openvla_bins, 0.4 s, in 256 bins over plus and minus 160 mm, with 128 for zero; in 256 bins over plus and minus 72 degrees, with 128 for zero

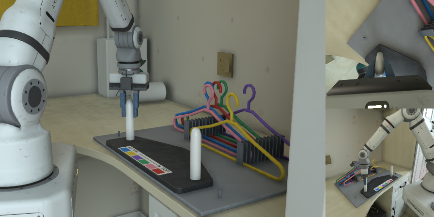R -98 13 1312, 0 97 23, 99 4 -16, 24. Base. Camera 413, 0 -97 -22

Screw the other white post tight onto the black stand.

128 128 128 128 217 148 37 128 128 128
